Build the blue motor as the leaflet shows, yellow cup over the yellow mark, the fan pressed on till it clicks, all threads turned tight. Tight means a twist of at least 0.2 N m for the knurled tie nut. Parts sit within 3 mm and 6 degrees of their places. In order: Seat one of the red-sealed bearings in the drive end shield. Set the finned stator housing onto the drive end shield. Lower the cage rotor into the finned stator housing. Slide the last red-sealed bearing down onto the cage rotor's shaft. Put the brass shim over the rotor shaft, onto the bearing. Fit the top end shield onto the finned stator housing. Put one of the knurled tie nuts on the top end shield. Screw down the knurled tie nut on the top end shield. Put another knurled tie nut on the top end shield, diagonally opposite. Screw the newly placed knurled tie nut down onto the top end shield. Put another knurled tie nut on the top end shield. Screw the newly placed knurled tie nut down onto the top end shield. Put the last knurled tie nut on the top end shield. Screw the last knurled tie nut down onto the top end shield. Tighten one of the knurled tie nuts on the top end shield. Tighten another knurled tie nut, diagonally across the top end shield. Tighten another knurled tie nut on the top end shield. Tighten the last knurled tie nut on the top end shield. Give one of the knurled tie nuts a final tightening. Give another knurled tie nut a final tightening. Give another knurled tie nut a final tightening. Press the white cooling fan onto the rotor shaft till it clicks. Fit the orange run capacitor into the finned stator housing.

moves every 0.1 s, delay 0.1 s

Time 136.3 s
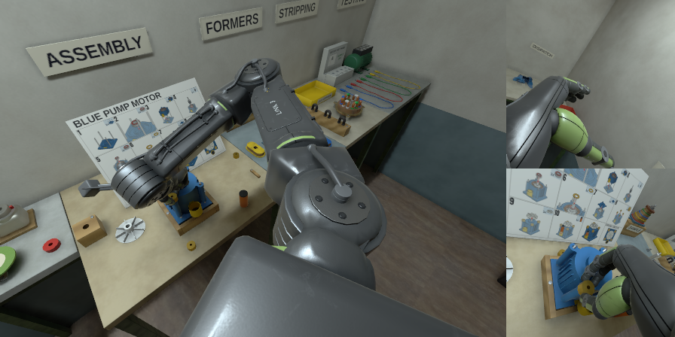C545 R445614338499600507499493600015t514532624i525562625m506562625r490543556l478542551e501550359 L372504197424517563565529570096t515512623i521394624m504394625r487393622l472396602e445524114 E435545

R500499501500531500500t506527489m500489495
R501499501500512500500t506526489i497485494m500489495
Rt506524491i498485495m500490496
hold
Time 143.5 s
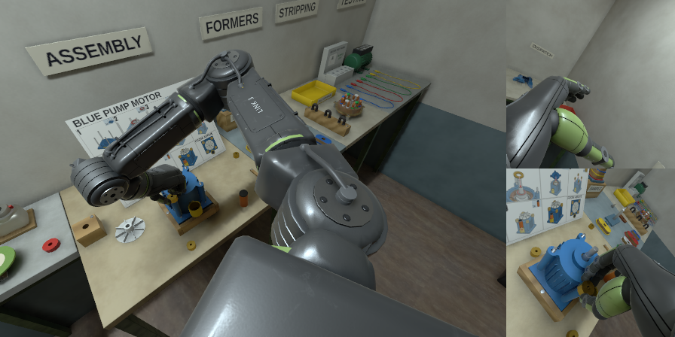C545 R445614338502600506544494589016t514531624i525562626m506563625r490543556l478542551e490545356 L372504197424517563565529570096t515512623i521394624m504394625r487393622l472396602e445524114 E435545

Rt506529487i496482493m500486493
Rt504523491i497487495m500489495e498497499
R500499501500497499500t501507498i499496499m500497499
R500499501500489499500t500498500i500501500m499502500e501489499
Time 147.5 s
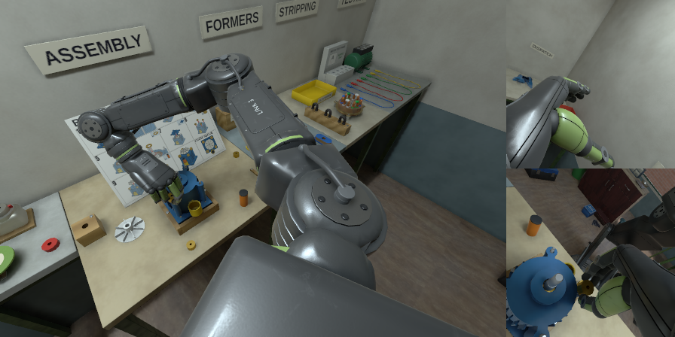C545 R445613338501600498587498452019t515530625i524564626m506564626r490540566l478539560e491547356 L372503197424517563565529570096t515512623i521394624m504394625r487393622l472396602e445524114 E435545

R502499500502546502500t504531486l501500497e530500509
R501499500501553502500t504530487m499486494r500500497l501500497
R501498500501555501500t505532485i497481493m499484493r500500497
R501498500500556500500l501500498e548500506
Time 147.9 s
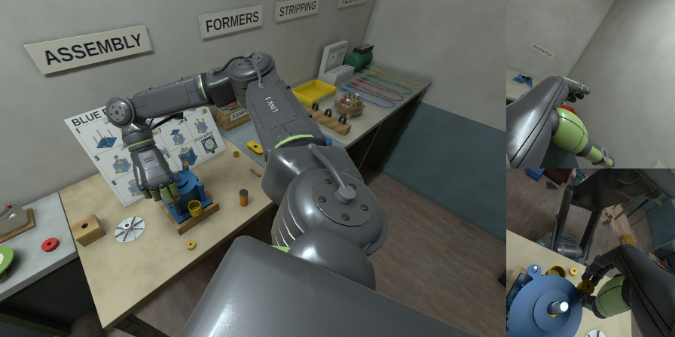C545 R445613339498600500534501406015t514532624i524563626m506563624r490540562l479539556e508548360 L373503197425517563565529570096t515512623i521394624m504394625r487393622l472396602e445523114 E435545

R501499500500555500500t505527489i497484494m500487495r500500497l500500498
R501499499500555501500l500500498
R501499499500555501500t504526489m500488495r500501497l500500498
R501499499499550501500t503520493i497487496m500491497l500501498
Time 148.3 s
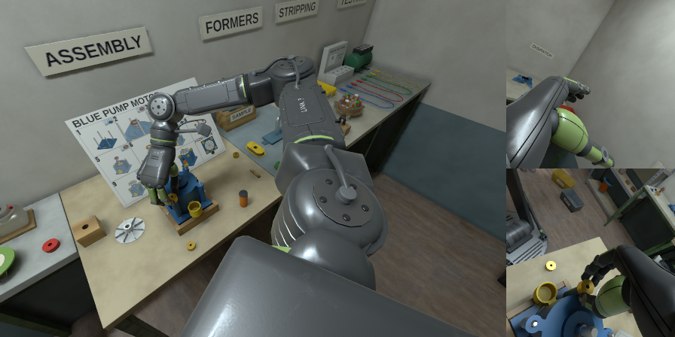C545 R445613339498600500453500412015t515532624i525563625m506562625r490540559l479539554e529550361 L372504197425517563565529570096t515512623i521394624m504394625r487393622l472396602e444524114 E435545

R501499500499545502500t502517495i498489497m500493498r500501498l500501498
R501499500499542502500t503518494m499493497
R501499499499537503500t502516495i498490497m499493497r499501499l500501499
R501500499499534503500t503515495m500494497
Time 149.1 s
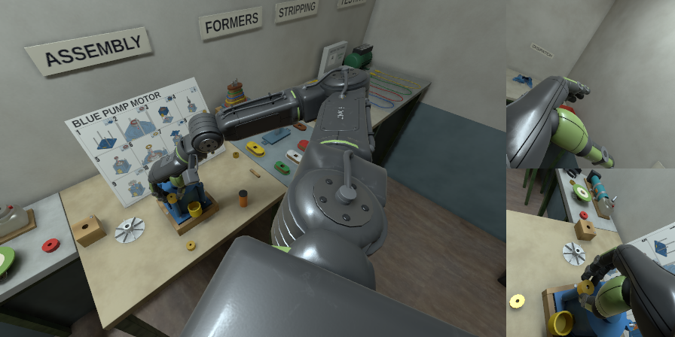C545 R445613339492600500401492507016t515532624i524563626m506563625r490543556l478542551e545553357 L372504197424516563565529570096t515512623i521394624m504394625r487393622l472396602e444524114 E435545

R500499499501535501500t505533485i497481493m499484493
R499499499500540501500t506535484i496480492m499484492e464493510 Le500500499
R498499499500545500500t506533485i496481493m499484493
R498499500501550500500t507531486i496482493m500486493
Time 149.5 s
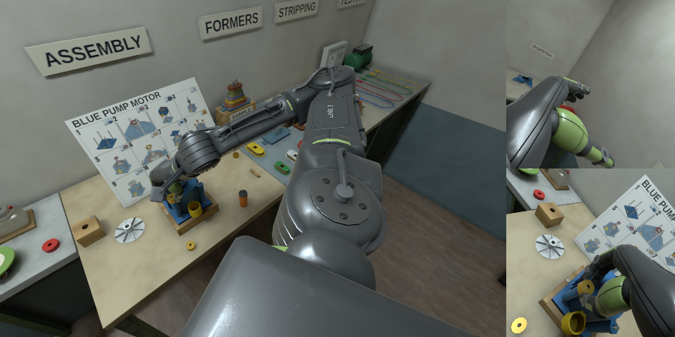C545 R445614338493600503414492551015t514533624i525562625m505562625r490543556l478542551e537552359 L372504197424517563565529570096t515512623i521394624m504394625r487393622l472396602e444524114 E435545

R498499500501554499500t506528488i496484494m500487494
R498499500501556499500t506525490i496486495m500489495e425497497
R498499500501556499500t505523491m500491496
R498499500501556499500t505522492i497487496e441491487 Le500500501
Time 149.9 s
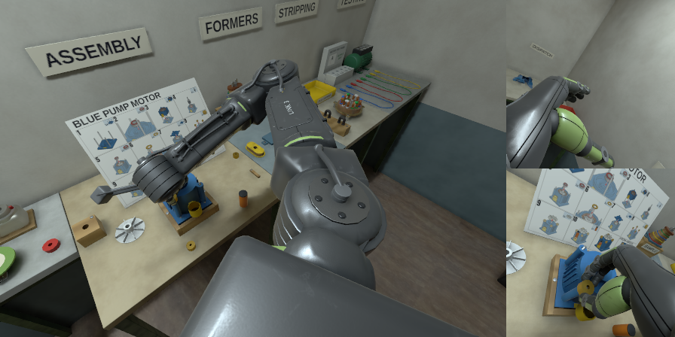C545 R445614338497600506474494596015t515532624i524562625m506562625r490543556l478542551e509550361 L372504197424516563565529570096t515512623i521394624m504394625r487393622l472396602e444524114 E435545

R499499501500554499500e449479483
R499499501501536499500t505523491i498486495
R500499501501515499500t505524491m500490496e488493495
R500499501500503499500t505525491i498485495m500489496
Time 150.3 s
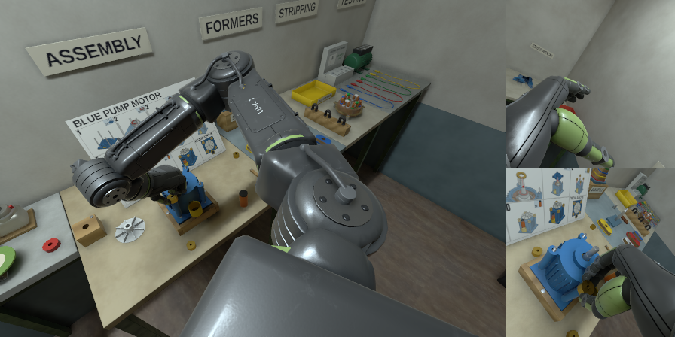C545 R445614338502600506545494589016t515532624i524563626m506563625r490543556l478542551e490545356 L372504197424517563565529570096t515512623i521394624m504394625r487393622l472396602e445524114 E435545

Rt505527490i497484494m500488495
Rt504522492i497487495m500490496
R500499501500498499500t502509498i499495499m500496499
R500499501500492499500t500499500i500501500m500501500e500491499
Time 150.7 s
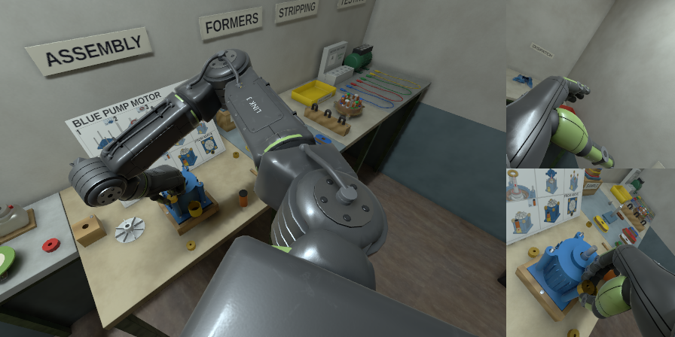C545 R445614338502600506546494589016t515532624i525563626m506563625r490543556l478542551e489544355 L372504197424516563565529570096t515512623i521394624m504394625r487393622l472396602e444524114 E435545

R500499501500474500500t500497500i500503500m500503500e512485503
R501499501500455500500t500496500i500504500m500504500
R502499501500445499500
R503499501500443500500
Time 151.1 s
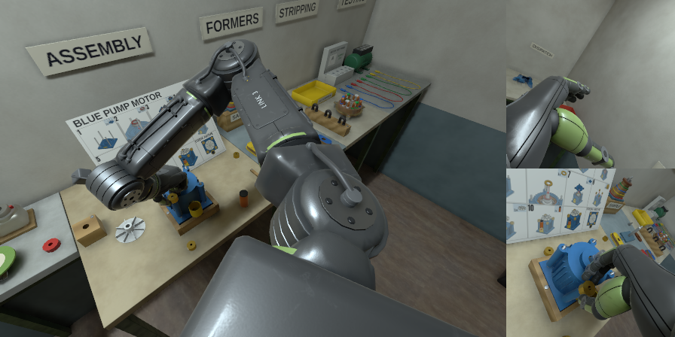C545 R445614338500600506509494599022t515529624i524565626m506566625r490543556l478542551e496541357 L372504197425517563565529570096t515512623i521394624m504394625r487393622l472396602e445524114 E435545

R503499501500444500500
R503499501500446500500r500498503l500499501
R502499501501450501500r500498506l501498505
R501499501501456501500i499500500r500499505l500499504
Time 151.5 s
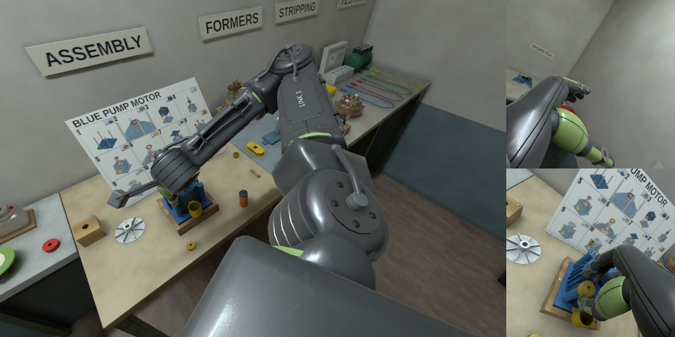C545 R445614338495600505433493574025t515527624i525567626m506567625r490542556l478541551e524545361 L372504197425516564565529570096t515512623i521394624m504394625r487393622l472396602e444524114 E435545

R501499502500460500500r500500503l500499503
R500499502499464499500r500500502l500500502
R499499502499467499500r500500502
R499499502499468499500r500500502l501500502
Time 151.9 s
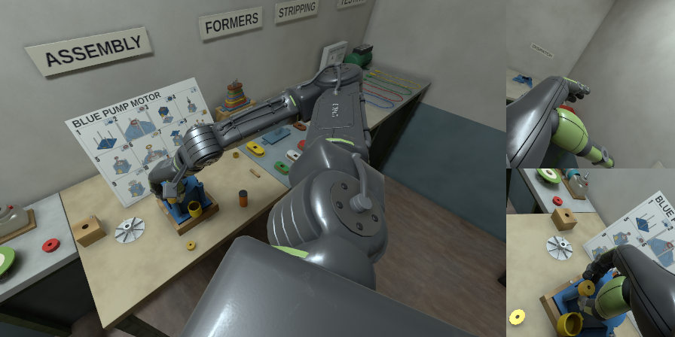C545 R445614338493600502401493515025t515527624i524567626m506567625r490541562l478540556e544552357 L372504197424516563565529570096t515512623i521394624m504394625r487393622l472396602e444524114 E435545

R499499502500469499500r500500502
R500499502501468498500r500500502l501500502
R500499501501467497500r500500502
R499499500501466497500l500500502e480497506 Le500500499
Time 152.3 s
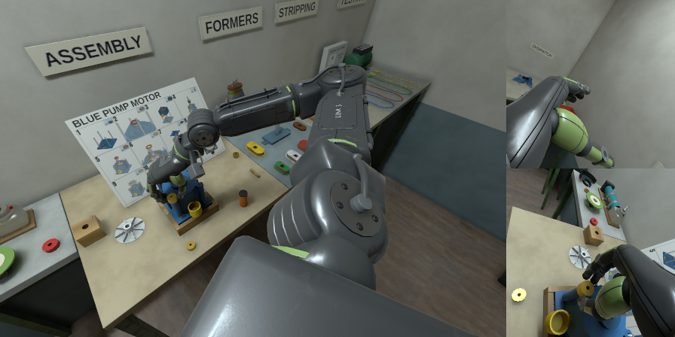C545 R445613339495600500405495469025t515527624i524567626m506567625r490541565l479540558e541550358 L372504197424516563565529570096t515512623i521394624m504394625r487393622l472396602e444524114 E435545

R499499499501463498500r500499501
R500500498501459499500
R499498499501455500500
R500499499500449499500
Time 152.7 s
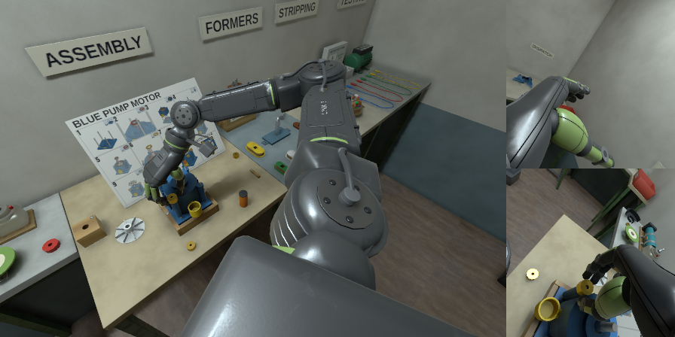C545 R445614339498600500431499428025t515527624i524567626m506567625r490540566l478539559e533550360 L372504197424516563565529570096t515512623i521394624m504394625r487393622l472396602e444524114 E435545

R500499499500445500500
R500499499500442500500
R501500499500442500500e449499496
R501500499501443500500e450493492
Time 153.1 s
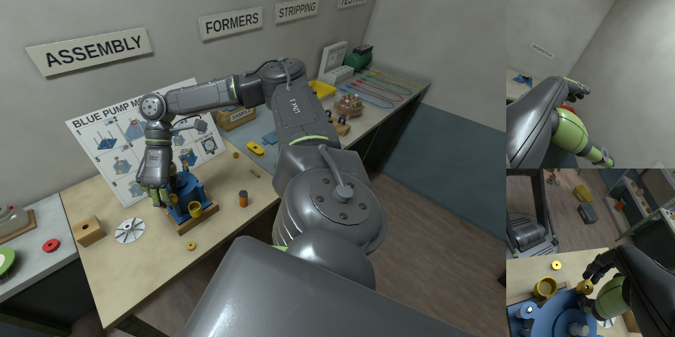C545 R444614339497600500504500400025t515527624i524567626m506567625r490540566l478540559e513550361 L372504197424517563565529570096t515512623i521394624m504394625r487393622l472396602e444524114 E435545

R500499499501443500500
R501499500500442498500e457496488
R501498500498450497500
R501500501499472497500
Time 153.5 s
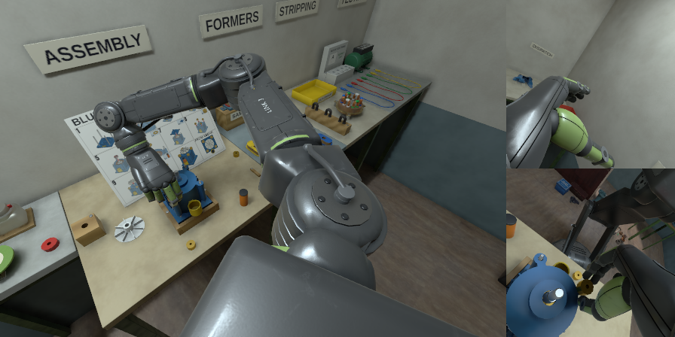C545 R444613338499600497584499446025t515527624i524567626m506567625r490540566l478540559e491547356 L373503197424516563565529570096t515512623i521394624m504394625r487393622l472396602e445524114 E435545

R501500501501491499500
hold
hold
hold
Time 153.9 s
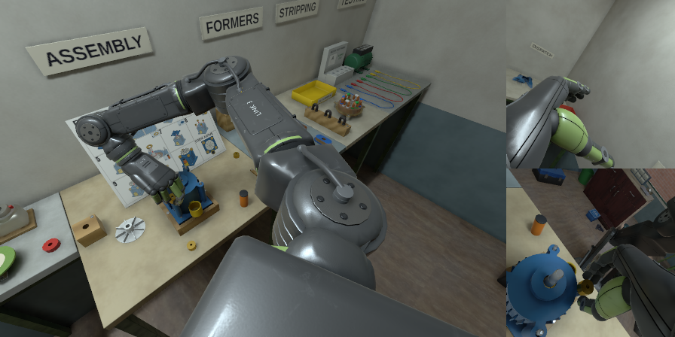C545 R445614338501600498592498460025t515527624i524567626m506567625r490540566l478540559e489547355 L373504197424517563565529570096t515512623i521394624m504394625r487393622l472396602e445524114 E435545

R501499500500500500500t500502500i500496499m500497500
Rt500504500i500493499m500495500
Rt500504500m500495500
Rt500504500i499500500m500496500
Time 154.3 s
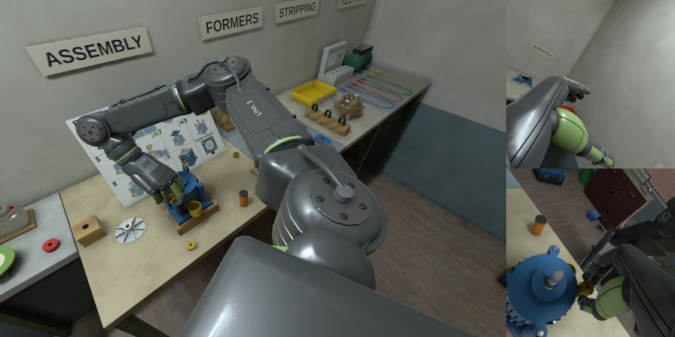C545 R445614338502600497592497460020t515529624i524564626m506564626r490540566l478540559e489547355 L372504197424517563565529570096t515512623i521394624m504394625r487393622l472396602e445524114 E435545

Rt501513496i499493498m500493497
R500500500t504534485i497482493m499483491r500500497l501500498
Rt504536483i497480492m499482490
Rt504533485i497481493m499482492r500500497l501500497
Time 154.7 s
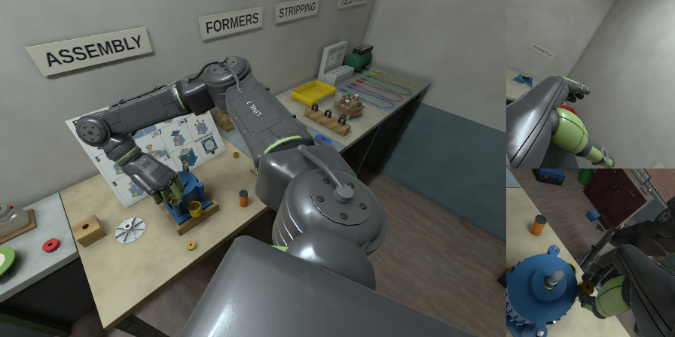C545 R445614338502600498591498460016t515532624i524563625m506563625r490540565l479540558e489547355 L372504197424517563565529570096t515512623i521394624m504394625r487393622l472396602e445524114 E435545

Rm499483492r500500497
R501499500500504501500t503530487i498482494m499484493l501500498
R501500500500509501500t503528488i497484494m499485493r500500497l500500498
R501500500501521502500t502524490i497485495m500487494l500500498e510499504
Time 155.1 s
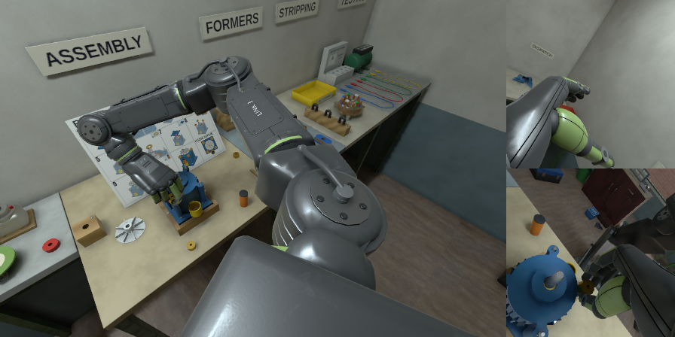C545 R445614338501600497590498456015t515532624i525563625m506562625r490540561l479540556e490548355 L372504197424517563565529570096t515512623i521394624m504394625r487393622l472396602e445524114 E435545

R502500500502536502500t502522492i497487496m500488495r500501497l500500498
R501500500502545502500t502523491i498486495r500501497l500501498
R501500500501547501500t503525490i498485495m500487494l500501498e534503509
R501500500500547501500r500501498l500501498
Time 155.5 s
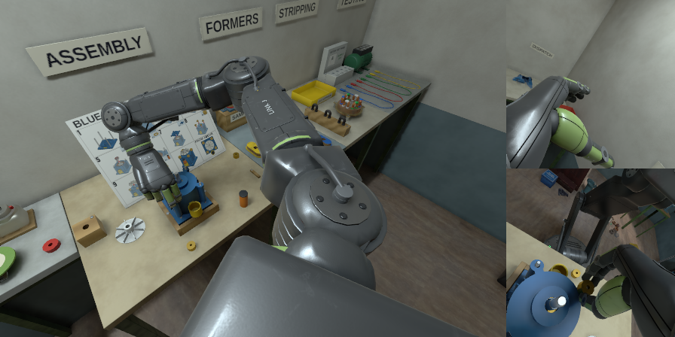C545 R444614339498600500554501416016t515532624i524563625m506562625r490540558l478540553e498549358 L372504197425516563565529570096t515512623i521394624m504394625r487393622l472396602e444524114 E435545

R500500500500547501500t502524491i498486496m500488495
R501500500500547501500t501518494i498490497m499491497r500501499l500501499e542500503
R501500500500547501500t501520493i497488496m499490496r500501499l500501499
R501500500500547500500t502522492m499489496r500502499
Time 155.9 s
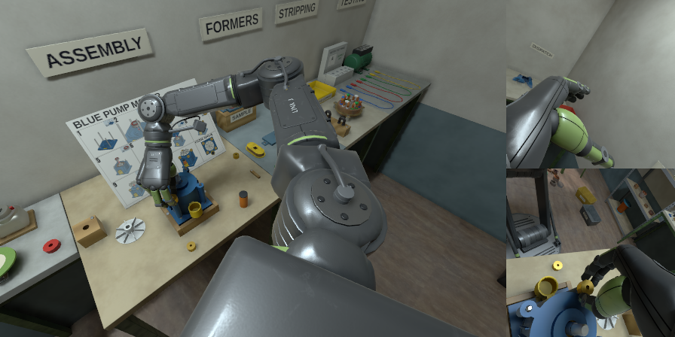C545 R444614339498600500486500401016t515531624i525563626m506562625r490541556l478541551e514549361 L372504197425517563565529570096t515512623i521394624m504394625r487393622l472396602e444524114 E435545

R500500501500546500500
R500500501500546501500t502519493i498490496m500491496
R500500501500545502500t502520493
R500500501499534502500t503523491i498487496m500489495
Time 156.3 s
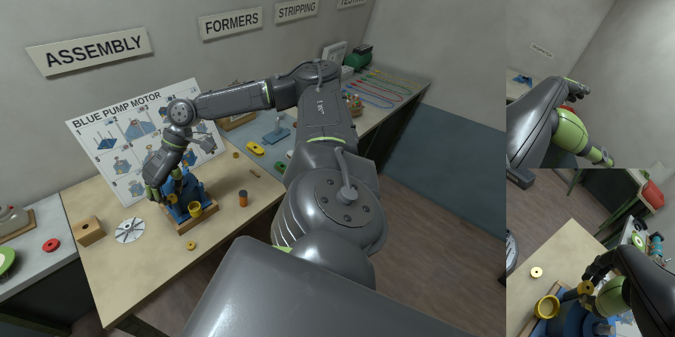C545 R445614339497600500421498439016t514531624i524563625m506562625r490543556l478542551e536551360 L372504197424516563565529570096t515512623i521394624m504394625r487393622l472396602e444524114 E435545

R499499501499515501500t504530487i498484494m499486493
Rt506535484i497482493m499483492
hold
R499499501t506533485i496484494m500484493
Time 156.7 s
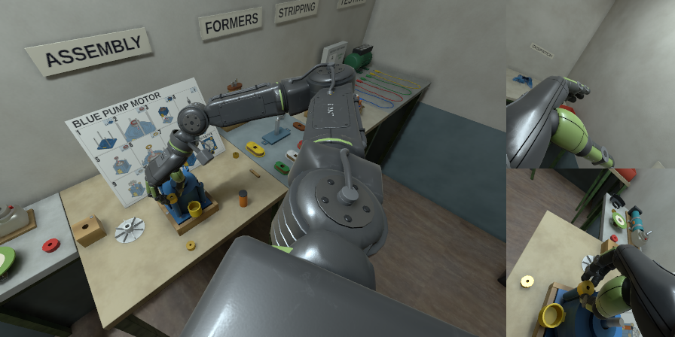C545 R445614339497600499413496450015t513531624i524562625m506562625r490543556l478542551e539551359 L372504197424516563565529570096t515512623i521394624m504394625r487393622l472396602e444524114 E435545

R499499501500503501500t508539480i496480492m499482491
R500500501500514501500t509545474i496476490m499478489
R501500502500525502500
R501500501500529502500t509543475i497476489m501480489
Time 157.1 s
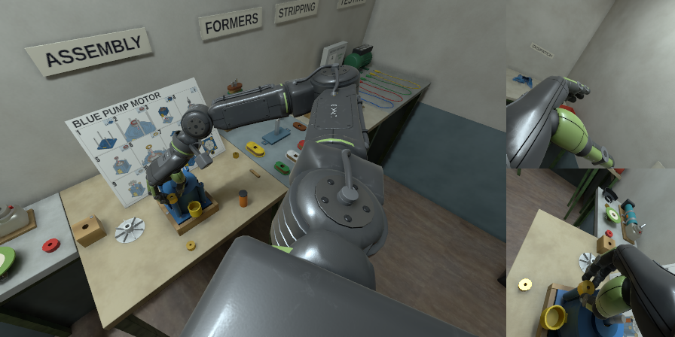C545 R445614339495600499407495462014t513533623i523563625m503561625r490543556l478542551e541552358 L372504197424516563565529570096t515512623i521394624m504394625r487393622l472396602e444524114 E435545

R500500501500527502500t509541477m502481490
R499500501500517501500t509538480i495477490m501481490
Rt509535483i493481492m498482491
R500500500500501500500t510532485i494483493m499484492
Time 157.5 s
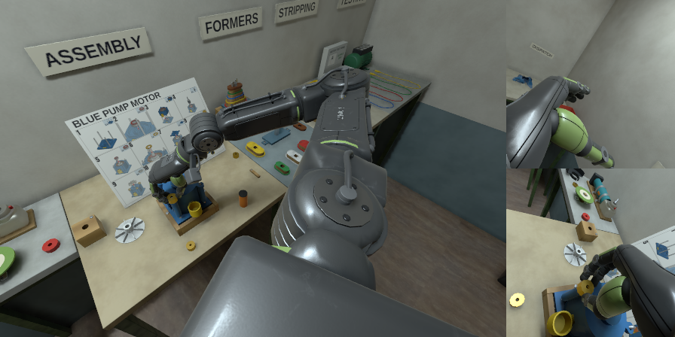C545 R445614339492600500401492492013t511533623i524562625m505561625r490543556l478542551e545553357 L372504197424516563565529570096t515512623i521394624m504394625r487393622l472396602e444524114 E435545

R500500501t511530487m501486494
Rm501488494
Rt507521492i497487495m500491496
Rt501507498i499496499m499497499
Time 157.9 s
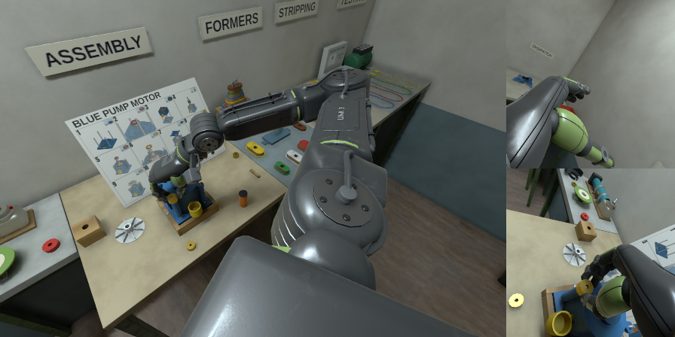C545 R445614339492600500401492492014t513533623i525563625m506561625r490543556l478542551e546553357 L372504197424516563565529570096t515512623i521394624m504394625r487393622l472396602e444524114 E435545

Rt499499500i500501500m499501500
Rt499497500i500503500m499503500
Rt500495500i500505500m499505500
Rt502493500i499508500m500509500r500499502l500499501
Rt503494501i499504500m501506500r500498506l501498505
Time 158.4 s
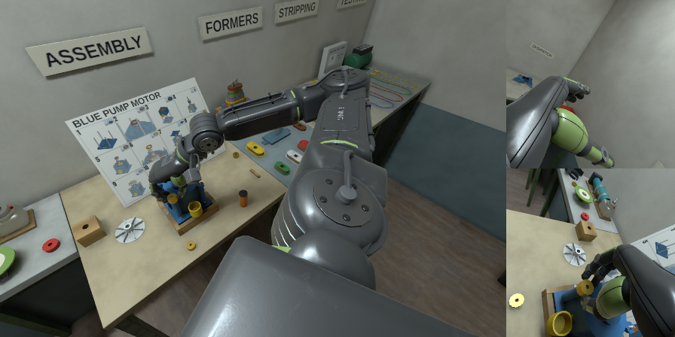C545 R445614339492600500401492492021t511529624i525566625m505564625r490543556l478542551e546553357 L372504197424516563565529570096t515512623i521394624m504394625r487393622l472396602e444524114 E435545

Rt503497501i499501500r500498505l500498504
R500499499500501500500m501500500r500497505l501499506
R500499499500504500500t501501500r500498503
R500499498500506500500r500499503l501499504
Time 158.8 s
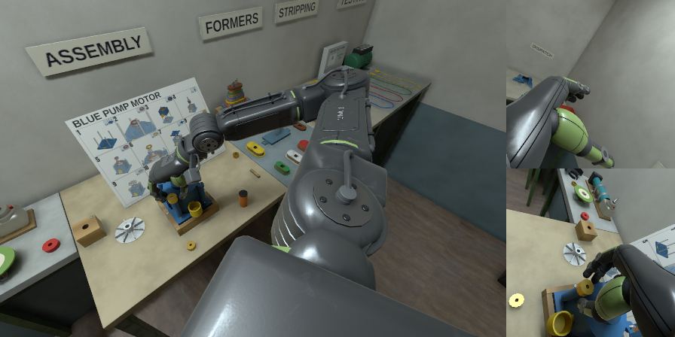C545 R445614339492600500401492493031t514523624i524570625m506570625r490540561l478540555e546553357 L372504197424516563565529570096t515512623i521394624m504394625r487393622l472396602e444524114 E435545

Rl500500502
Rr500500502
Rr500501501
Rr500501501
Rt500507500i500495500m500493500r500501501
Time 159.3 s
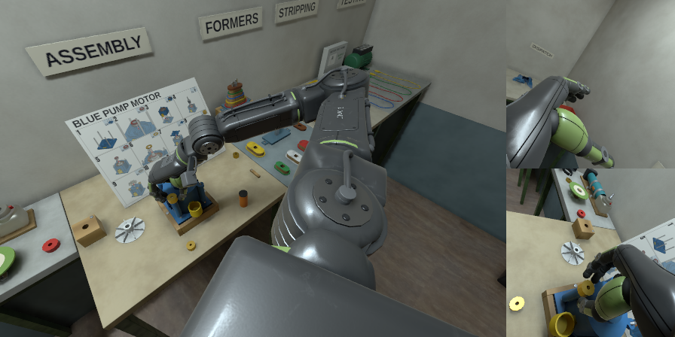C545 R445614339492600500400492498030t515524624i524570625m506569625r490540565l478539559e545553357 L372504197424516563565529570096t515512623i521394624m504394625r487393622l472396602e444524114 E435545

Rt500510500m500490500
Rt500505500i500494500m500495500
Rt500499500i500494500m500495500
Rt500501500i500497500m500499500
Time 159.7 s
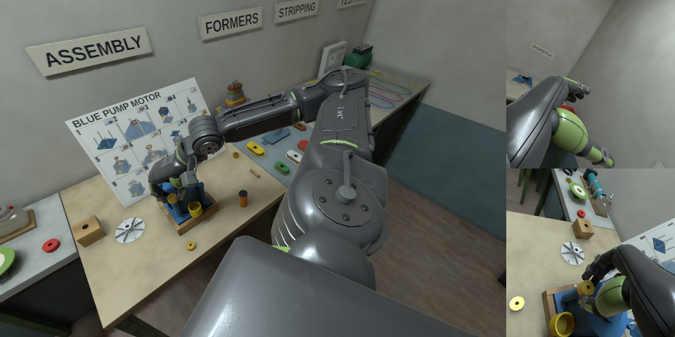C545 R445614339492600500400492498020t515529625i524564626m506563626r490540566l478539559e545553357 L372504197424516563565529570096t515512623i521394624m504394625r487393622l472396602e444524114 E435545

Rt503525491i498489496m500488495r500500499l501500499
Rt506545477i496480491m499479488r500500497l501500497
Rt507549472i496478490m499477487
Rt505540479i497481492m499481490r500500497
Rt505538480r500500497l500500498
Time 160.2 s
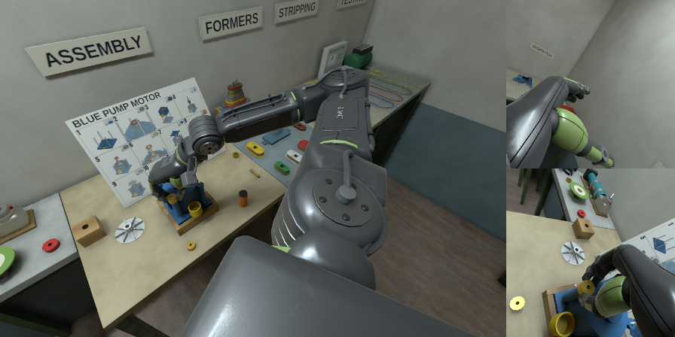C545 R445614339492600500400492498015t515532624i523563625m505561625r491540562l479540556e545553357 L372504197424516563565529570096t515512623i521394624m504394625r487393622l472396602e444524114 E435545

Rt506541478i498479491m500480489l500500498
Rt504534484i498483493m500483491r499500497l500500498
Rt503531486i497485494m500485492r499500497l500501498
Rt503531487i496486495m500485493l500501498
R500499500500501501500t502528489i497487496m500487494r500501497l500501498
R500499500500505501500t502527489i498487495l500501498
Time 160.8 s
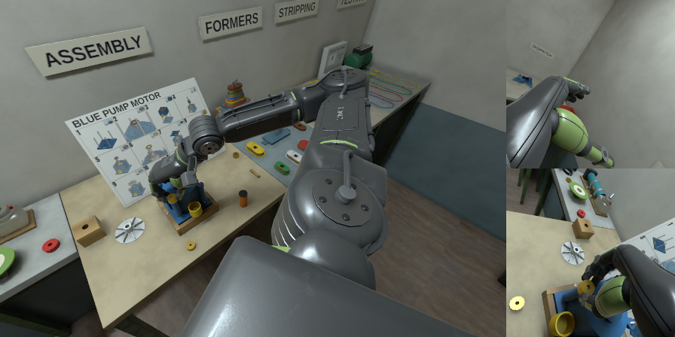C545 R445614339492600500400492498015t515532624i524563625m506561625r490540559l478540553e545553357 L372504197424516563565529570096t515512623i521394624m504394625r487393622l472396602e444524114 E435545

R500499499500511501500t502528489
R500499499500517500500t502525490i498488495m499488494r500501499l500501499
R501499500500522500500t504526490i498489496m499487494r500502499
R500499500501524500500t506528489i497488496m499485493
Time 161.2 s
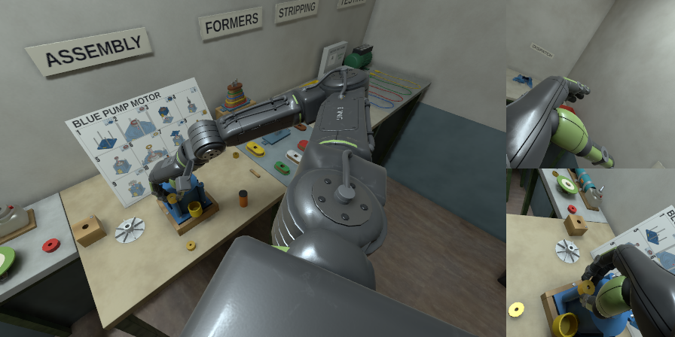C545 R445614339492600501402492517015t512532624i524562625m506563625r490541556l478542551e544553357 L372504197424516563565529570096t515512623i521394624m504394625r487393622l472396602e444524114 E435545

R500499501501523501500t508532486i497485495m499482491e485496506
R500499502500514501500t510538481i496483493m499478489
Rt512541478i496481492m499477488
Rt513542477
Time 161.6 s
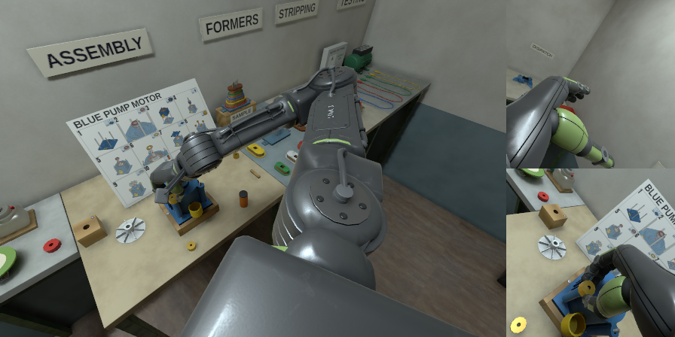C545 R445615339492600503409491541014t510532623i524561625m505562625r490543556l478542551e540553359 L372504197424516563565529570096t515512623i521394624m504394625r487393622l472396602e444524114 E435545

Rt513541479
Rt511536483i497482493m498482491
Rt504518494i499491497m498492496
Rt498500500i501500500m499500500
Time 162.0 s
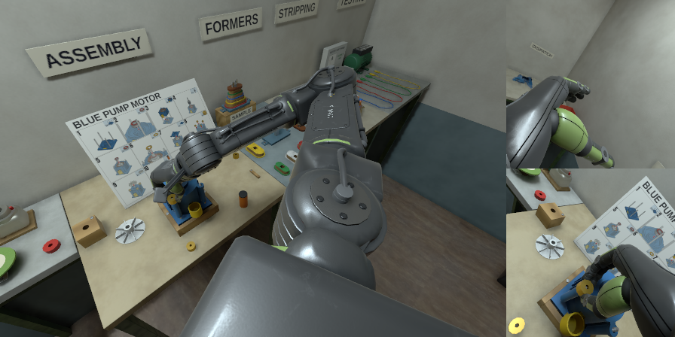C545 R445615339492600503410491542015t512532624i523563625m509561625r490543556l478542551e540553358 L372504197424517563565529570096t515512623i521394624m504394625r487393622l472396602e444524114 E435545

Rt498498500i500502500m499503500
R500499499t499496500i500504500m500505500
Rt501492500i500508500m499508500r500498502l500499501
Rt503492500m499508500r500498506l501498505
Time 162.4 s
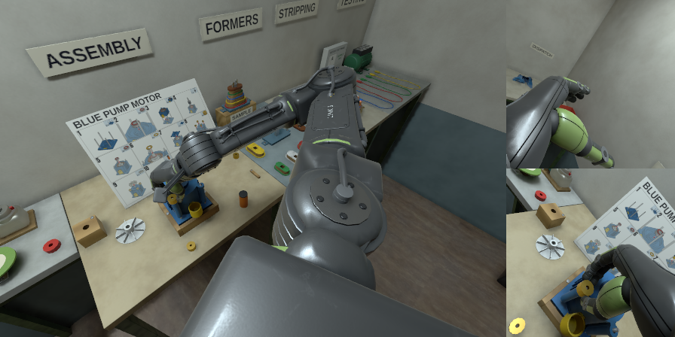C545 R445615339492600503410491542022t511528624i524566625m507565625r490543556l478542551e540553359 L372505197424516563565529570096t515512623i521394624m504394625r487393622l472396602e444524114 E435545

Rt503496500i500503500m499504500r500500505l500499503
Rt503500500r500499504l501498505
R501496499r500500502l501499504
R501492499r500500502
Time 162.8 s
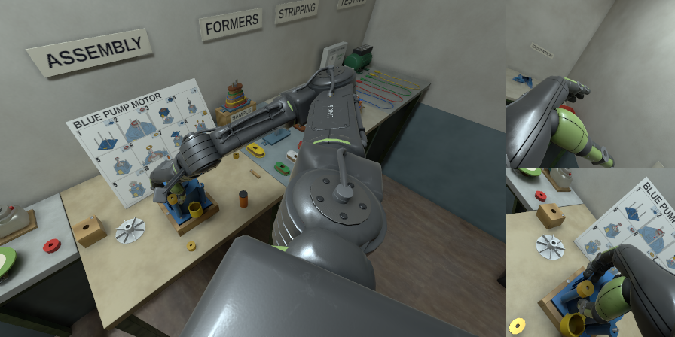C545 R445615339492600503410491542033t514523624i524571625m506571625r490541562l478540556e540553359 L372505197424516563565529570096t515512623i521394624m504394625r487393622l472396602e444524114 E435545

R500489499r500500502l500500502
R500487499r500500502
R500490499r500500502l500500501
Rr500500502
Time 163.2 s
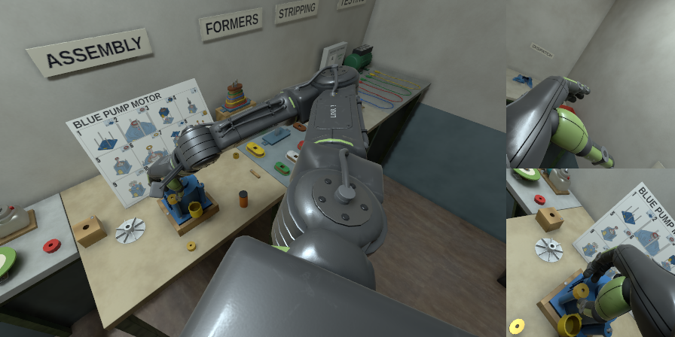C545 R445610339492600503410491542032t515523624i524570625m506571625r490541564l478539559e541552358 L372505197424516563565529570096t515512623i521394624m504394625r487393622l472396602e444524114 E435545

hold
hold
R501490500t500498500i500501500m500501500
R501480501
R503472505501502501500
